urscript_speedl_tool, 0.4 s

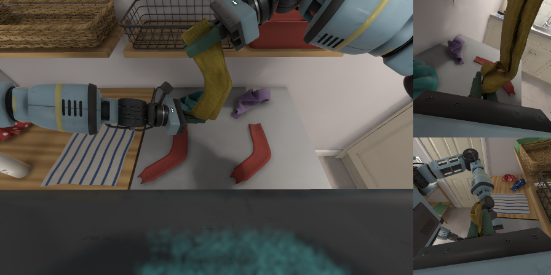R -32 169 335, -86 43 -26, -30 -2 95, 4. L -16 401 349, 87 42 28, 31 -1 -95, 6. Base. Head 0 56. Camera 576, 0 83 56, 100 0 0

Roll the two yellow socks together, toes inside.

speedl(in_tool([0.000, 0.000, 0.000, 0.00, 0.00, 0.00]), a=5) # right
rq_move(255) # right
speedl(in_tool([-0.019, 0.000, 0.003, 0.00, 0.00, 0.00]), a=5) # left
rq_move(151) # left
set_base([0.000, 0.000, 0.000])
set_head([0.00, 0.00])
